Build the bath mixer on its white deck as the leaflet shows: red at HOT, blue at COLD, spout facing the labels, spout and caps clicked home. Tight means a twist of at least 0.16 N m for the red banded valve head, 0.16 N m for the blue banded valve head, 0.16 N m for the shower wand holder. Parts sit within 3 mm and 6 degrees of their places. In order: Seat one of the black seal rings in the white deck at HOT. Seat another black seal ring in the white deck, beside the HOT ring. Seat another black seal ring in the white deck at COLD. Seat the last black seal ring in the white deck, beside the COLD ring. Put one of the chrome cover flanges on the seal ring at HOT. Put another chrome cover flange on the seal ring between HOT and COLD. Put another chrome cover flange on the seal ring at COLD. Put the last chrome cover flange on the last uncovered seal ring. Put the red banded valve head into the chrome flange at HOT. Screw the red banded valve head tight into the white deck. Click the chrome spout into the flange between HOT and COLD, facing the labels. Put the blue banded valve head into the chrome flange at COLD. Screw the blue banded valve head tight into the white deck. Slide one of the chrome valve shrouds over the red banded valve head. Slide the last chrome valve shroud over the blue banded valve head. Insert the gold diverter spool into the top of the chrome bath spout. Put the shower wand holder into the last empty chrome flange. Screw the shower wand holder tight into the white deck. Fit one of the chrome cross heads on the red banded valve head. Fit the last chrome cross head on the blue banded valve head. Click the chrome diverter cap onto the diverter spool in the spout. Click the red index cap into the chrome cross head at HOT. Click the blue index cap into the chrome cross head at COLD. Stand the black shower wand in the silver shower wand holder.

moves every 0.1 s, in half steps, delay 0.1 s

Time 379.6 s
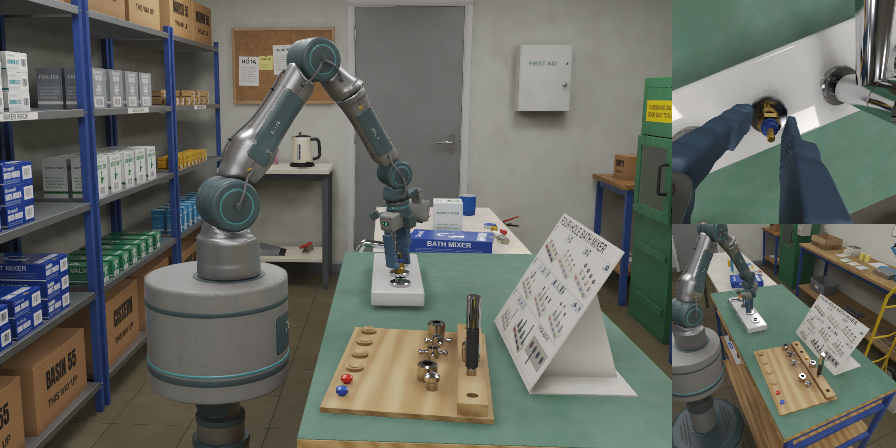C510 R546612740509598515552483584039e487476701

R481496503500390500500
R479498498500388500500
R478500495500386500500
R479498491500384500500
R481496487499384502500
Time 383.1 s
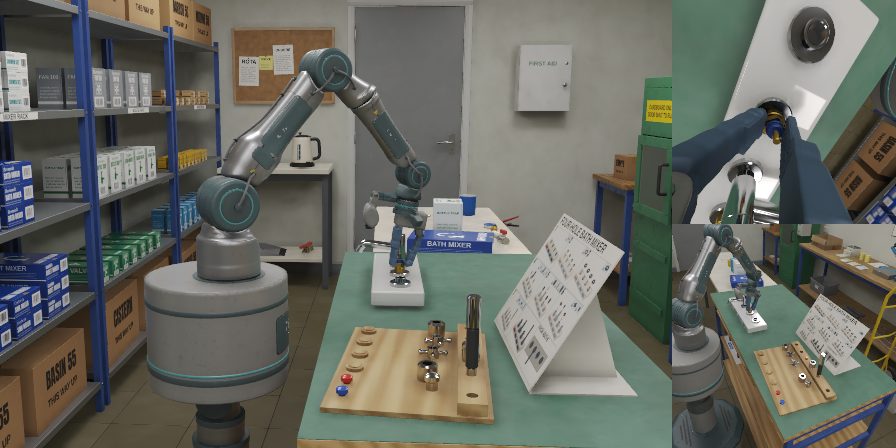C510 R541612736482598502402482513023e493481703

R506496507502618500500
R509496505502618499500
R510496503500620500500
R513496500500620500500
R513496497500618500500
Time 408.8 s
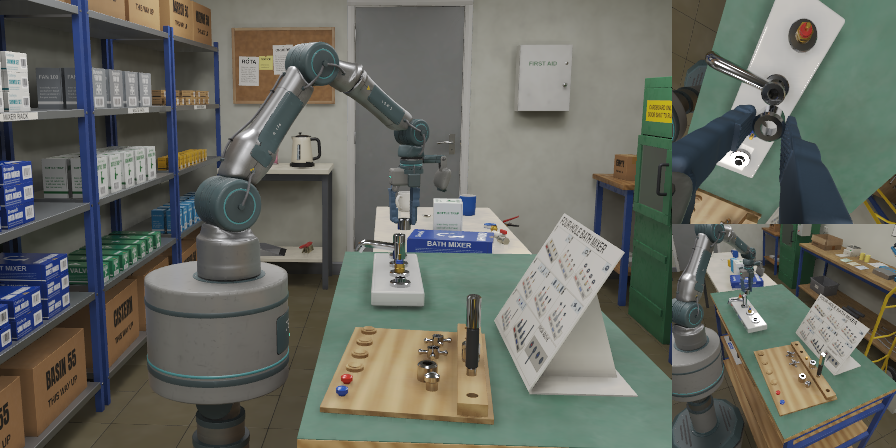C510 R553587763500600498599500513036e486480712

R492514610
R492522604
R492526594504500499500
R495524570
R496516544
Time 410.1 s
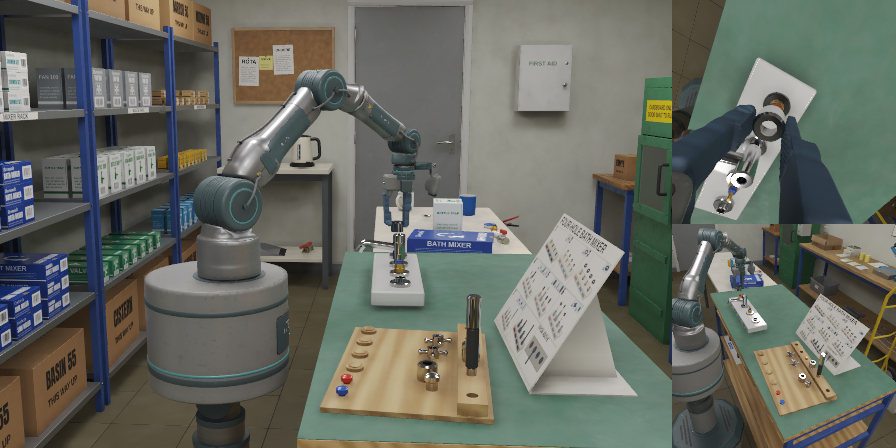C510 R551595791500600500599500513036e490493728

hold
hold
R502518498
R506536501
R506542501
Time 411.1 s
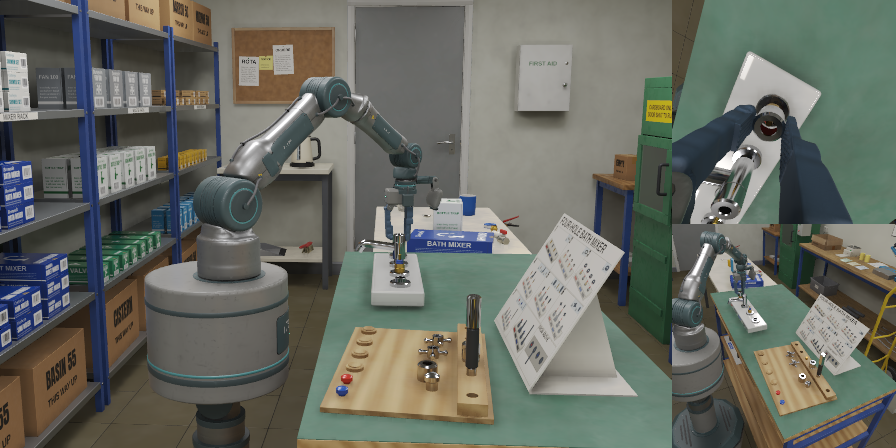C510 R552607791500600500599500513036e493498731

R498516498
R498520498
R498518498
R498514498
hold
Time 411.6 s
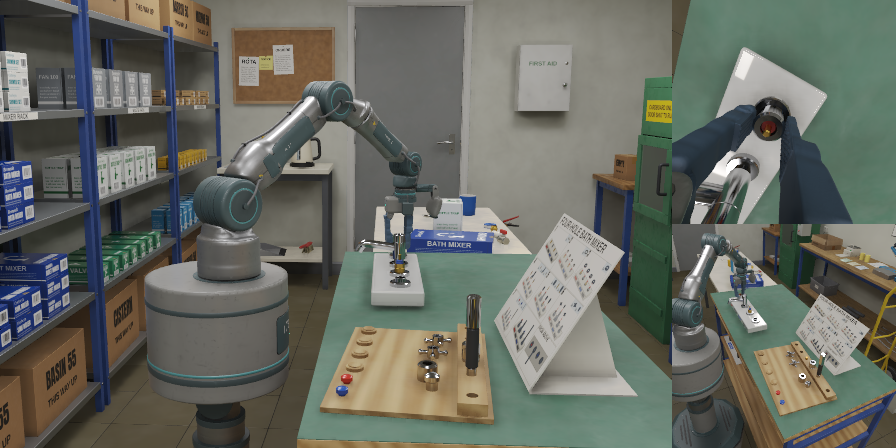C510 R553612791500600500599500513036e495501732

R498502498
hold
hold
R498502498500500500510
R498502498500500500507
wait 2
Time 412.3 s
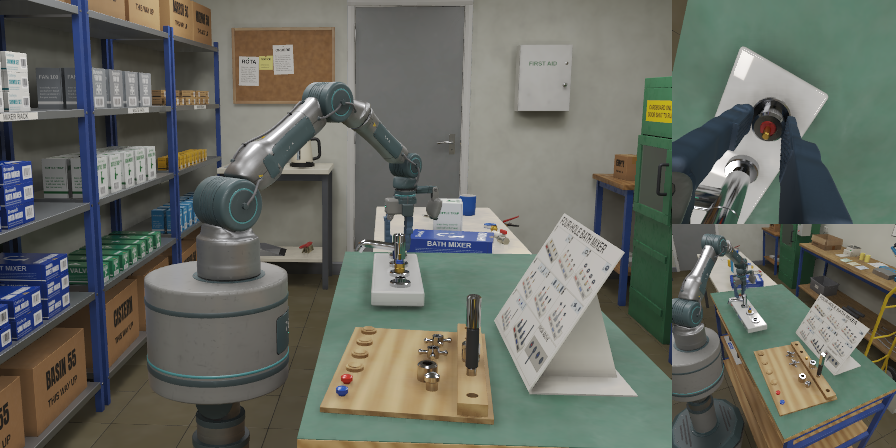C510 R553613791500600500599500513045e495501732

hold
hold
hold
hold
R498478498
R500456498
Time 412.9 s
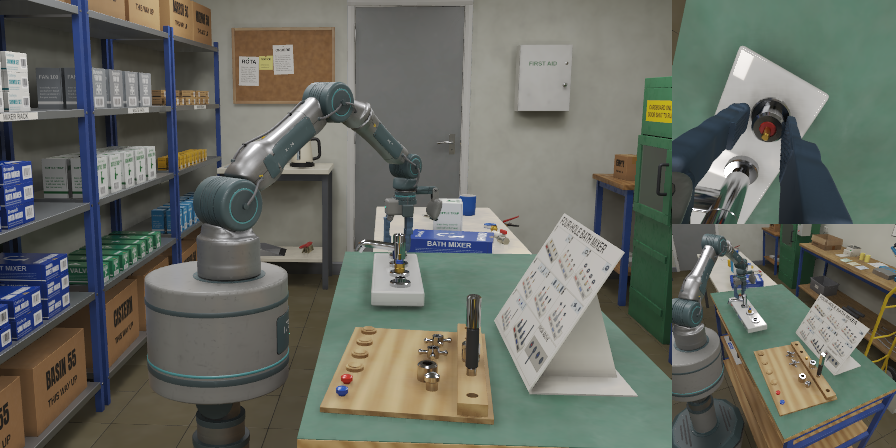C510 R553613791500600500599500513043e495500732

R500432498
R499424492500500500504
R497422463500498500500
R495428429498496500500
R493448400498494500500
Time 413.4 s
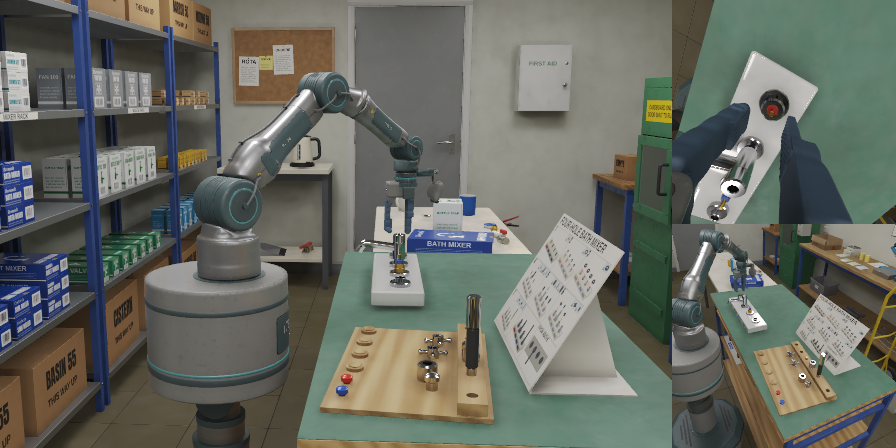C510 R553596786500600500599500514047e490490724

R492472388498494500500
R494490382498494500500
R494496379496494499500
R493498379496494499500
R492496380496492499500
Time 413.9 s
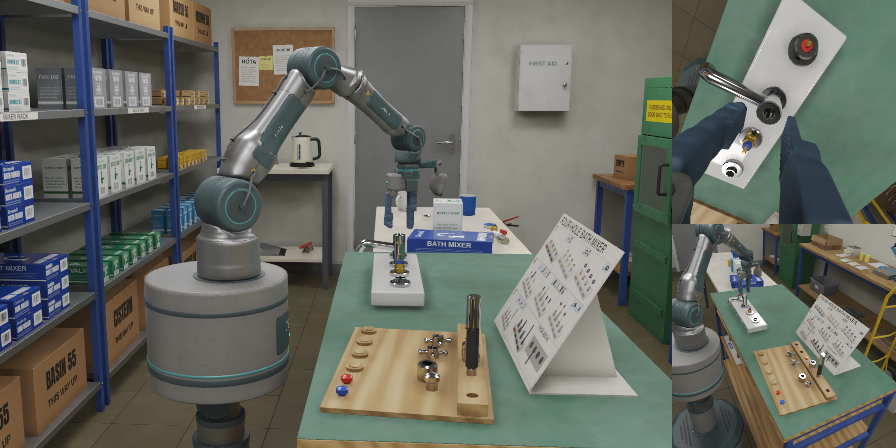C510 R552591757501600499598499519047e485477708

R494496380496492499500
R494496380496494501500
R494498379496494501500
R493498379496494499500
R492496378496494499500
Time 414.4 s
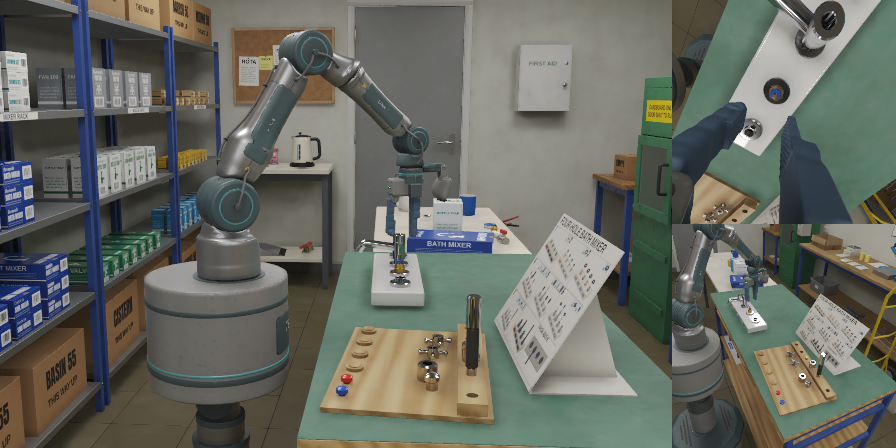C510 R550591726501600497597500526047e480470693

R493496380496494499500
R495498380496494499500
R494498379496492499500
R493496379496492499500
R493496380496494501500
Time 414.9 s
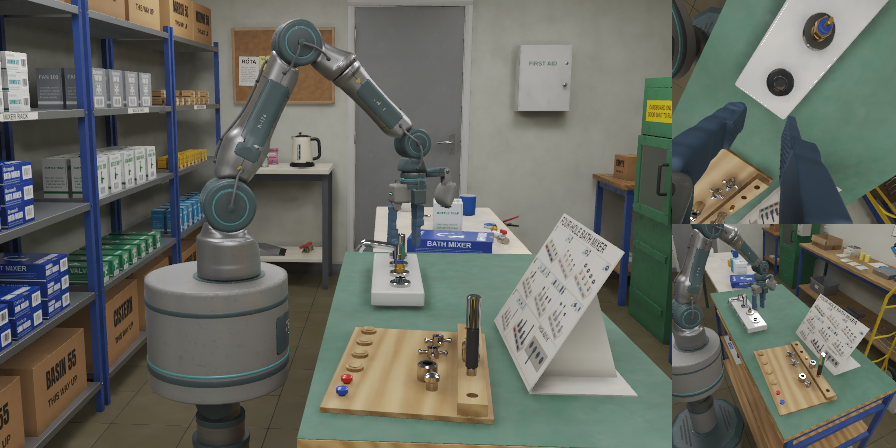C510 R549591694502600495595499532047e475466681

R495496380496494501500
R496498380496494499500
R494498378496494499500
R492498379494494498500
R496498380494494498500
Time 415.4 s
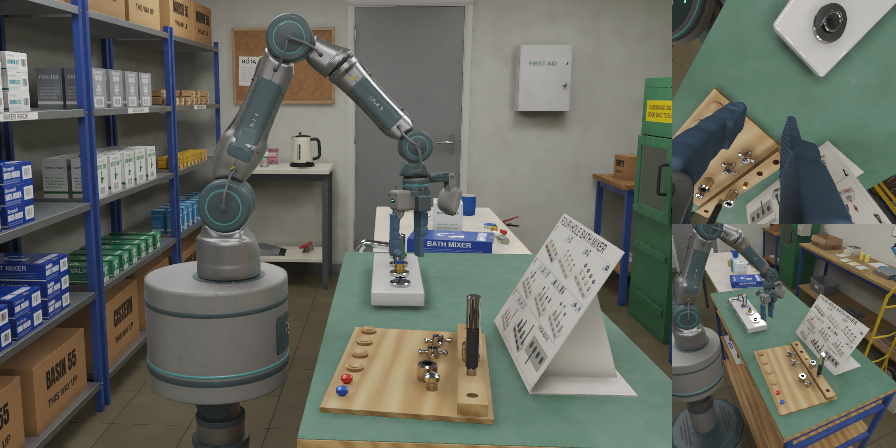C510 R548591663503600494593499537047e473465670

R495498379496494500500
R495496378496494500500
R495496380496492498500
R494498381495492498500
R494498380494494499500
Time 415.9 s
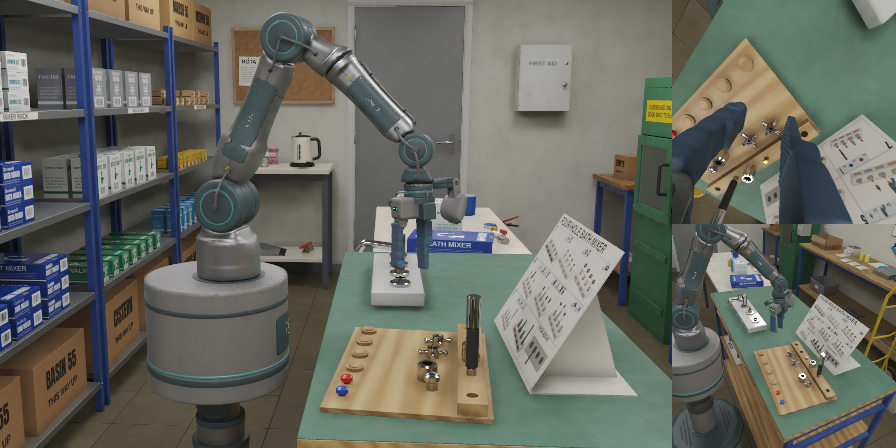C510 R546591632505600493590499543047e474467659

R494498379496494500500
R495500379496494500500
R494508380496494498500
R494518384496496498500
R495530388496496500500
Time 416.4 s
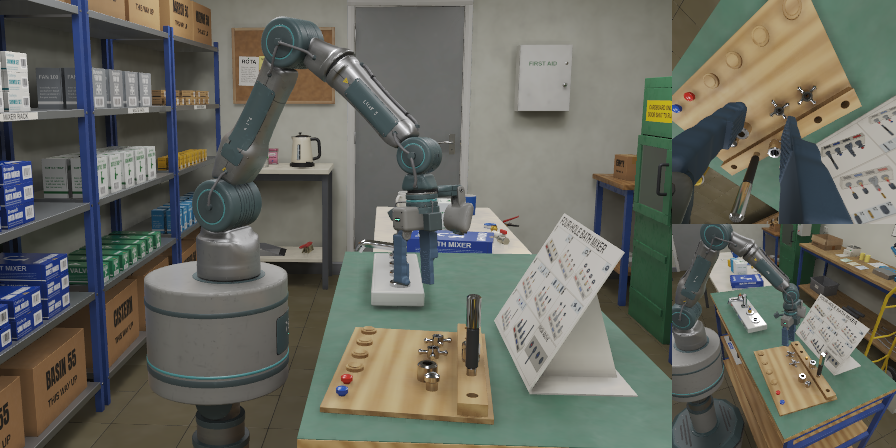C510 R545592601506599491588499548047e478471645

R496540392
R495548399
R494552409
R498544432
R498530455
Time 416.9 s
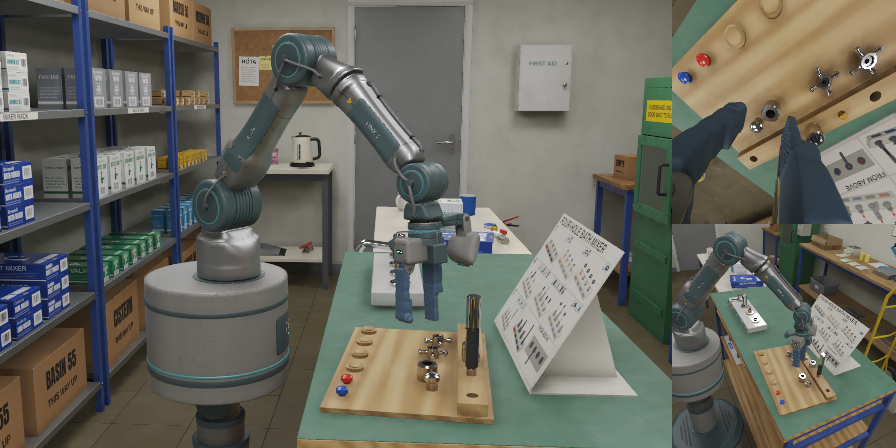C510 R544604575506599491587500550047e485482629

R499512481
R499502495
hold
hold
hold
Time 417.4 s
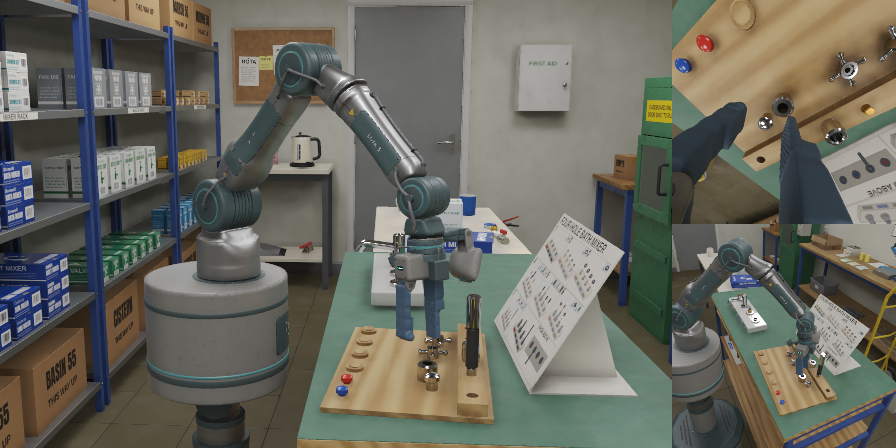C510 R544607571506599490587500550047e486484627

hold
R500498504
R499498506
hold
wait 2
R505514507
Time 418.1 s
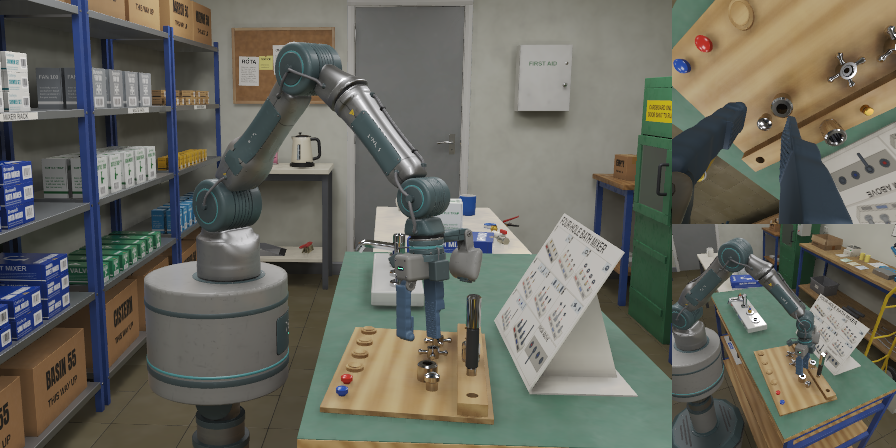C510 R544607571506599490587500550047e486484628

R512532511
R515548513
R515552511
R507546508
R500536504
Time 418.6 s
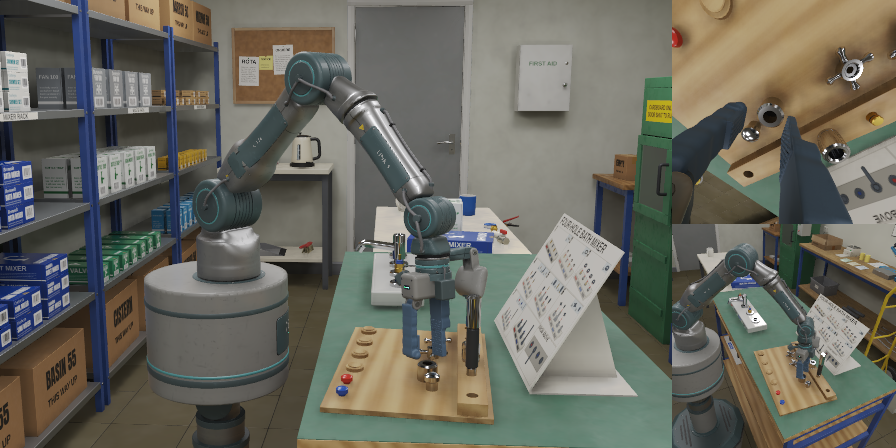C510 R548619573505599490587500550047e492490625

R496526502
R497520501
R496512500
R494504499
hold
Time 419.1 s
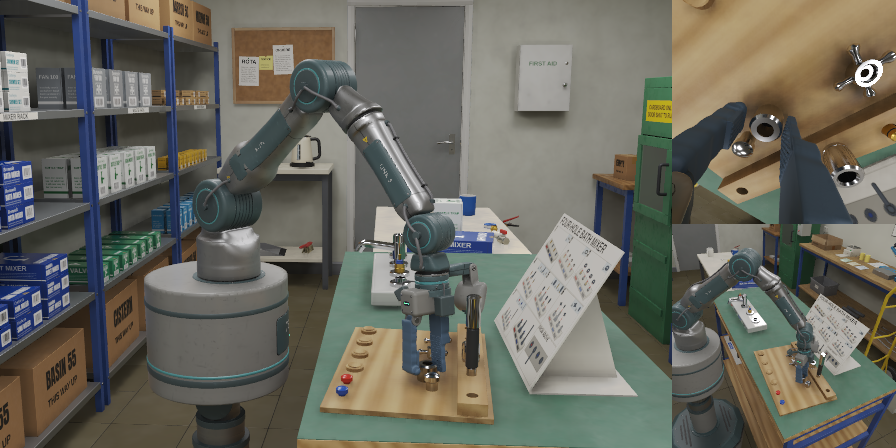C510 R547624573506599490587500550047e493492623

hold
R498498503500500500460
R498498503500500500460
R499498502498500499460
R499496502499500497460
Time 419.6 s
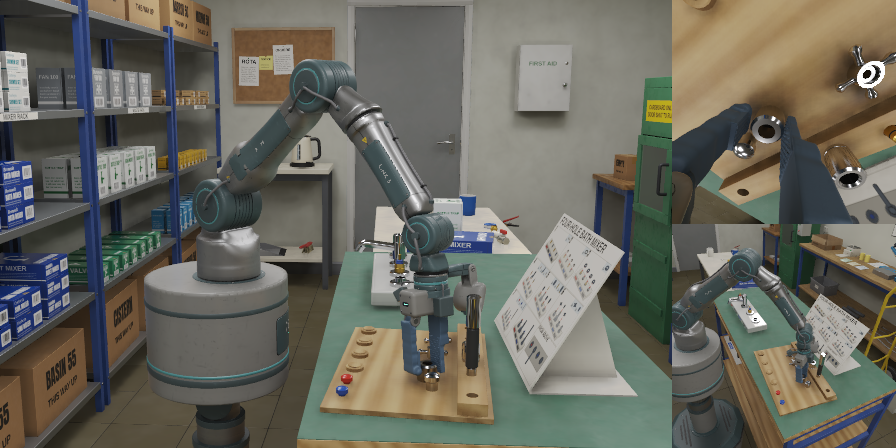C510 R547624573506599489587500549037e493492623

hold
R497496501500500500500
hold
hold
R497476517
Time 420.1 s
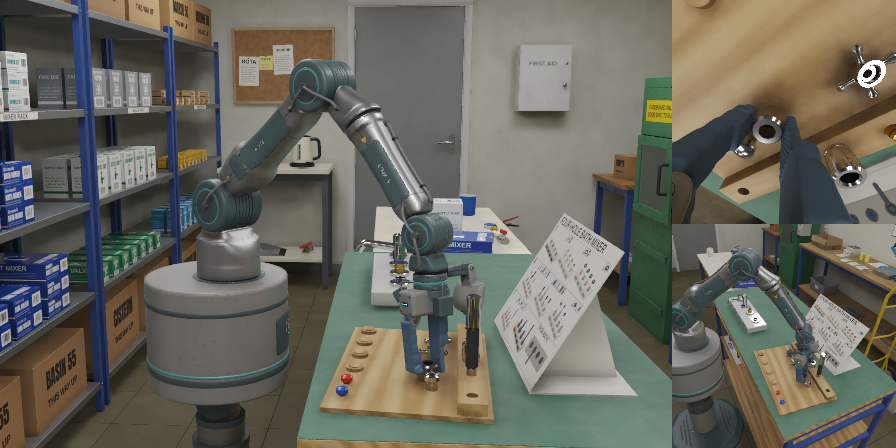C510 R547624573506599490587500549037e493492623

R498458536
R500452569
R500462597
R500472613
R500478617
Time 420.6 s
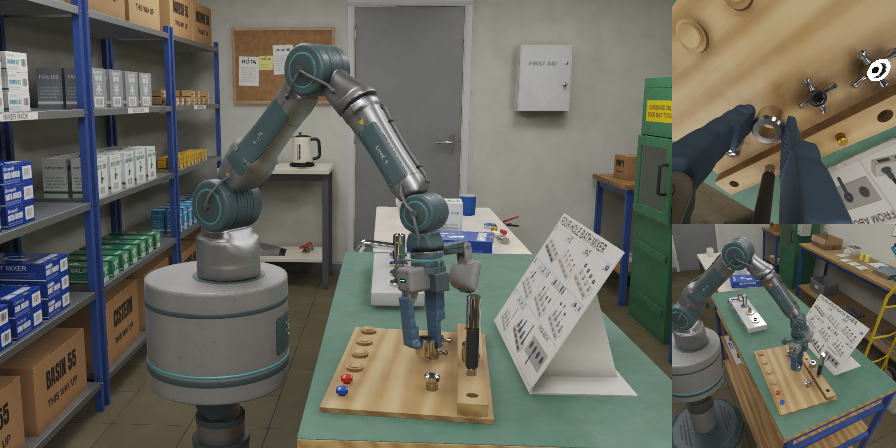C510 R547615592507599489587500549037e490482636

R500480617
R499480619
R497480618
R500480617
R500482617
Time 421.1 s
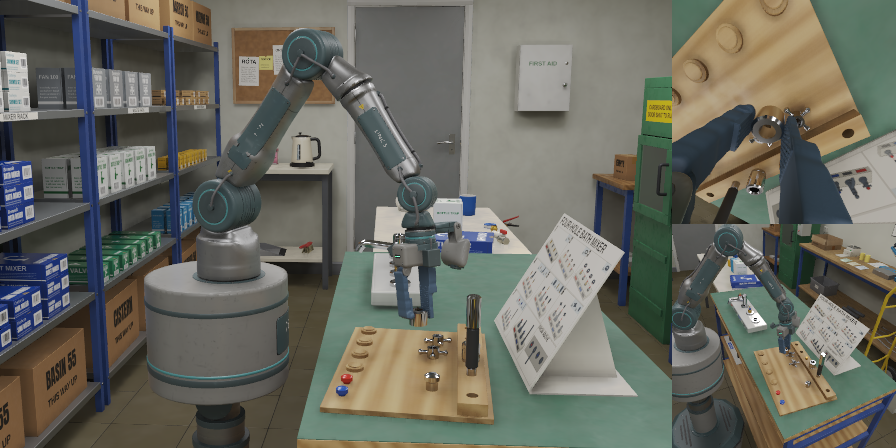C510 R547611622506599488587500549037e487474652

R499482619
R499482619
R500480617
R500482617
R501482620
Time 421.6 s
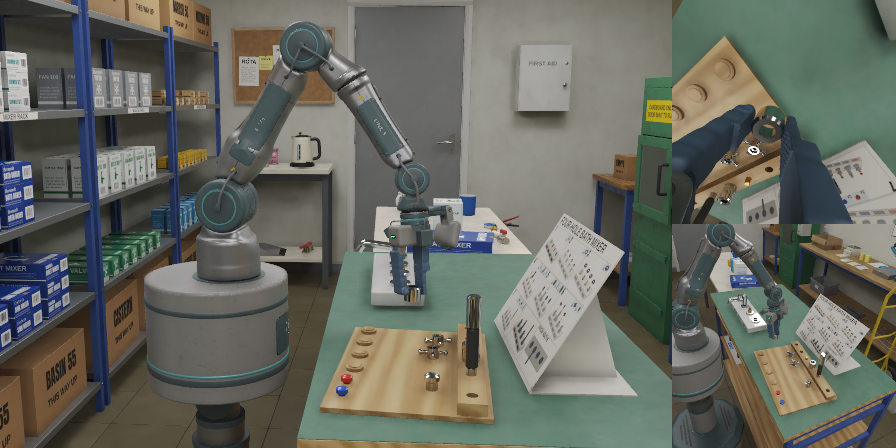C510 R547606652506599488587500549037e483470667

R499482619504498500500
R500480617
R500482617
R499482617
R499482617
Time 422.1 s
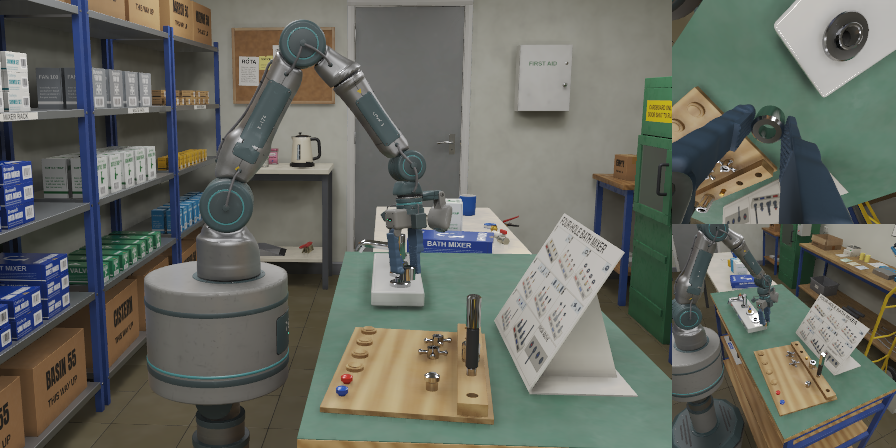C510 R547602683507599489587500550037e480468680

R501482618
R501482618
R499482617
R499482617
R500482616
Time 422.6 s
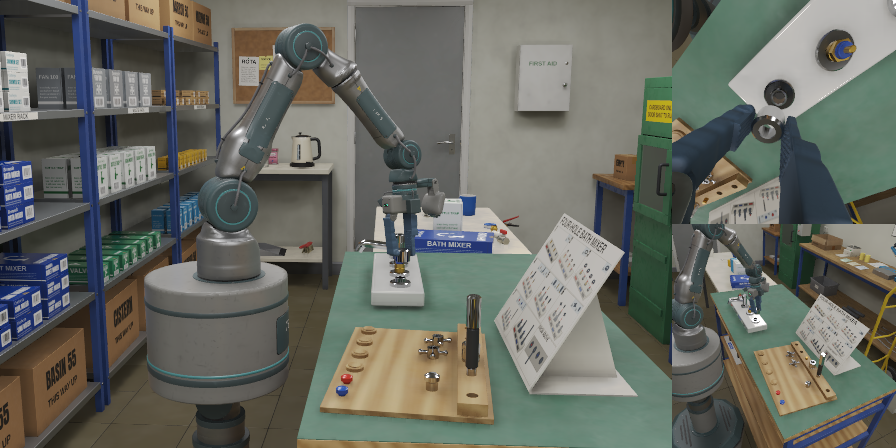C510 R547598713507599489587500550037e479470692

R499482613
R498484603
R500486581
R499490553
R499494525
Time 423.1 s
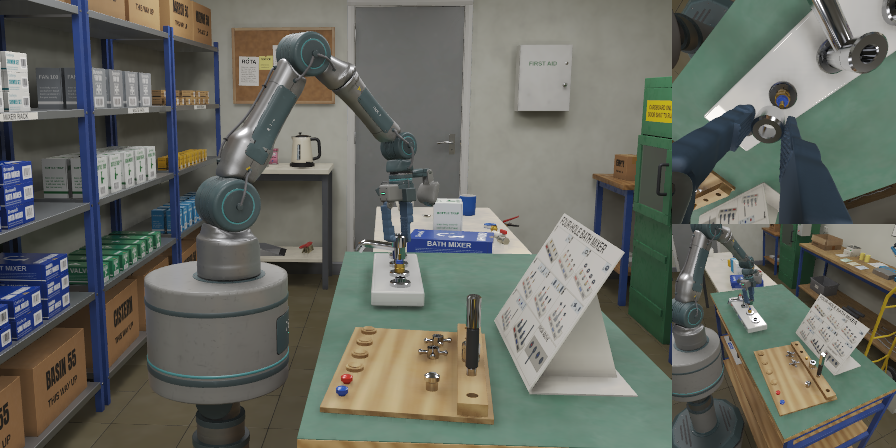C510 R547595737507599489587500550037e480473702

hold
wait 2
R498496499
hold
R498496496
hold
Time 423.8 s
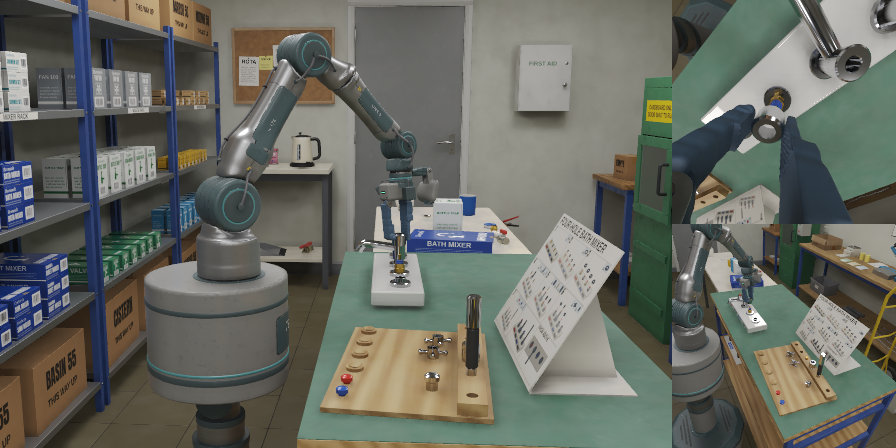C510 R547595738506599490587500550037e480473703

hold
hold
R501516498
R504536498500502500500
R504544498
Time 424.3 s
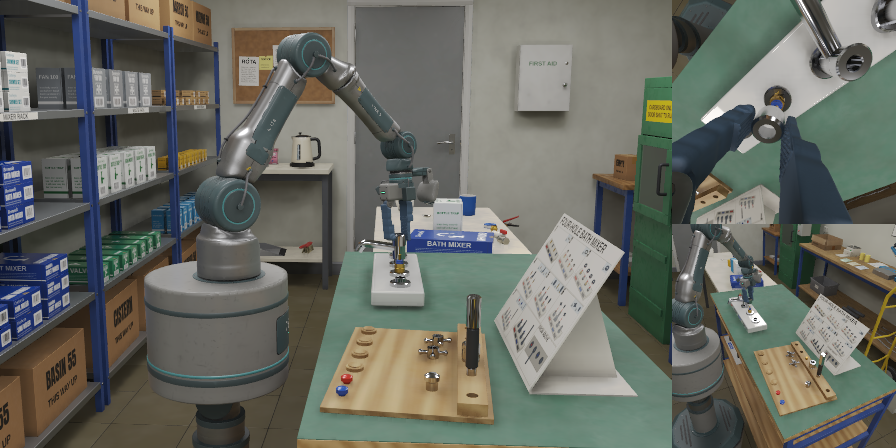C510 R547597737506599490587500550037e483474704

R501536498500500500500
R497532498
R497528498
R497524498
R498518499
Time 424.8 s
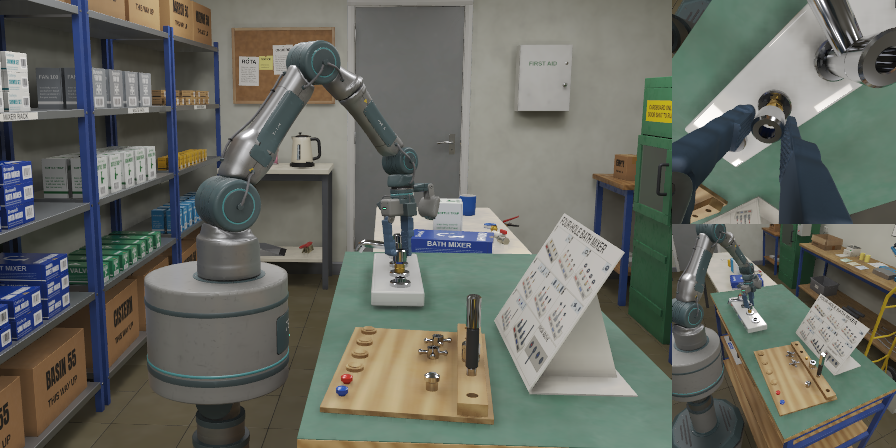C510 R548607737506599489587500550037e487478707

R498518499
R499522497
R498518496
R498512496
R498506496
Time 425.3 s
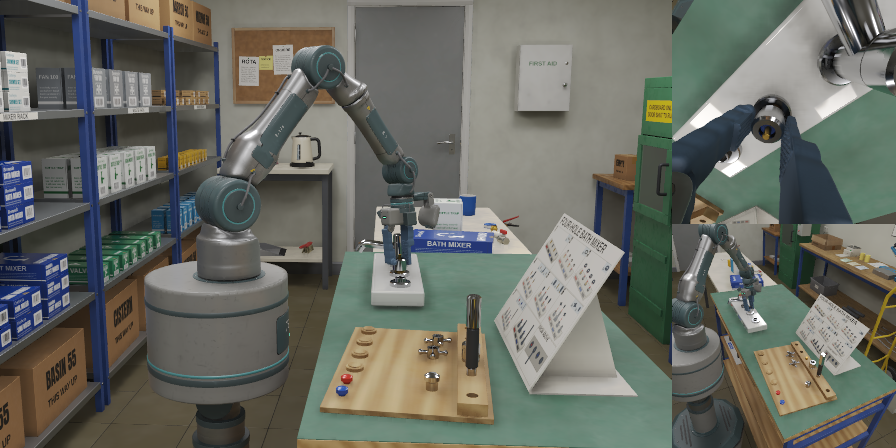C510 R548612737506599489587500550037e489480708

hold
hold
R498502496500500500510
R498502496500500500506
hold
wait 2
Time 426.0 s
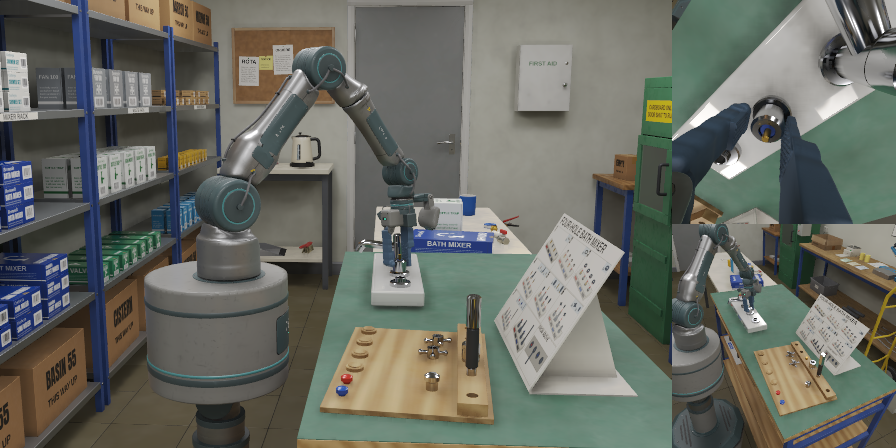C510 R548613737506599489587500550043e490480708

hold
hold
hold
R498480499
R500460500
R501438498
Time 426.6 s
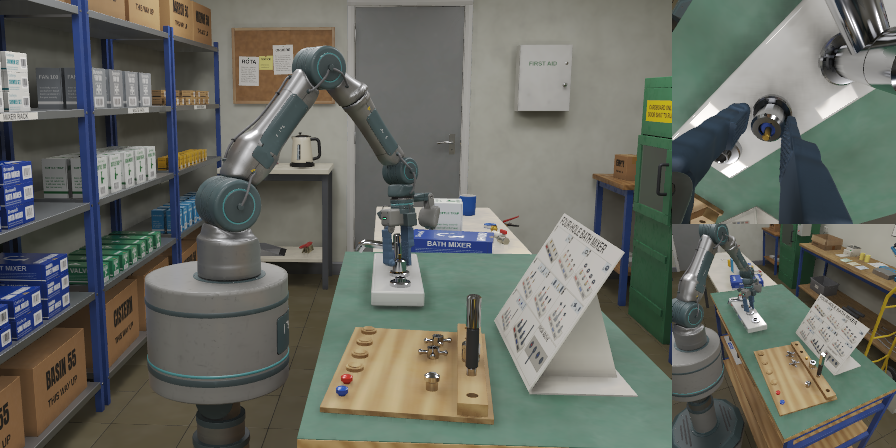C510 R548610737506599489587500550043e488479707

R500430488500500500479
R503440454503500499500
R511460416
R515478393503500499500
R513490388503500499500
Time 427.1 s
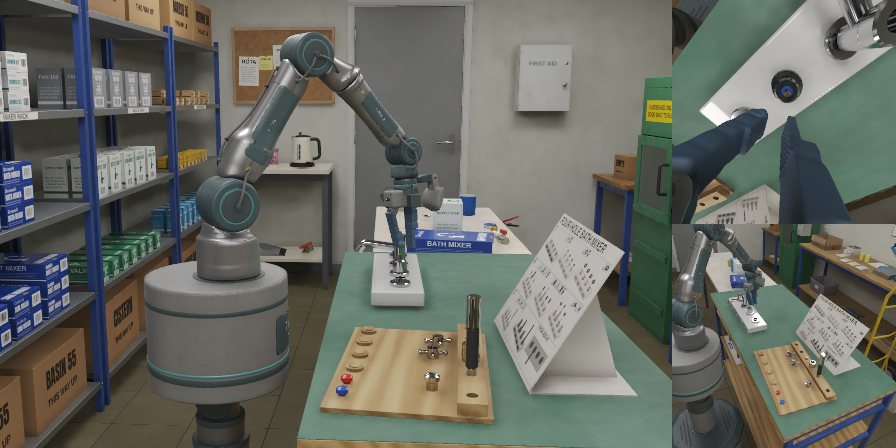C510 R551598723506599492587499550022e482472696

R513494388504500498500
R513496385503500499500
R514498386503500499500
R514498386503500499500
R514498386502500497500
